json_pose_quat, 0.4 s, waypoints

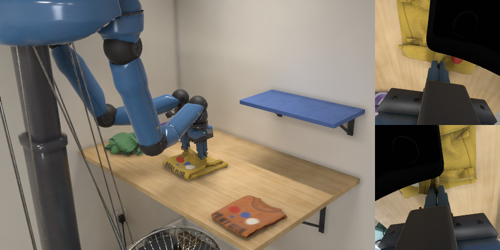R 504 -92 79, 7 -1 -100, 99 -13 7, 7. L 520 31 80, 8 -1 -100, -99 13 -8, 4. Base. Camera -616 -1298 815, 61 71 -34, 75 -66 -4
{"right": {"position": [0.504, -0.092, 0.079], "rotation": [0.028, 0.751, 0.660, 0.023], "gripper": 0.007}, "left": {"position": [0.520, 0.031, 0.080], "rotation": [0.025, -0.659, 0.751, -0.031], "gripper": 0.004}, "base": [0.000, 0.000, 0.000]}

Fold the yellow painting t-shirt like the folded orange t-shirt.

{"right": {"position": [0.527, -0.095, 0.052], "rotation": [0.020, 0.751, 0.660, 0.020]}, "left": {"position": [0.544, 0.027, 0.053], "rotation": [0.019, -0.660, 0.751, -0.022], "gripper": 0.001}}
